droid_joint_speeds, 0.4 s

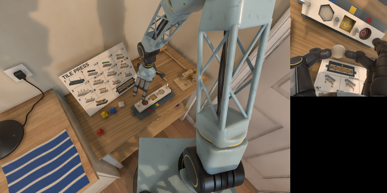R joints -12 27 12 124 -9 30 -120, 539 203 919, -2 1 -100, -87 49 2, 31, tips 0 -29 158, 30 94 176, 0 25 160, -30 99 175. Torso joints 510. Base. Head 1 59. Camera 9 205 1646, 52 1 -85, 2 -100 0

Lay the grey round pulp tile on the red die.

[0.06, -0.23, 0.28, 0.31, -0.17, -0.03, -0.53, 0.89, 0.000, 0.000, 0.000, 0.000, 0.000, 0.000, 0.000, 0.000, 0.000, 0.000, 0.000, 0.000, -0.001, 0.000, 0.000, 0.000, 0.00, 0.00]
